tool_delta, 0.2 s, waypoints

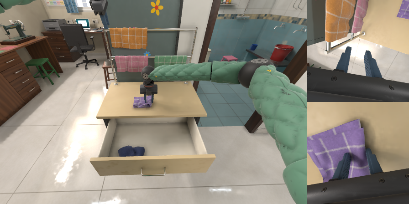R -30 547 674, -1 100 0, 100 1 3, 36. L -259 109 805, -1 93 36, 2 36 -93, 30. Base. Head 0 39. Camera 1362, 0 64 77, 100 0 0

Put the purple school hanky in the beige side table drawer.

R500498502500500500498 L500500500 B500500500
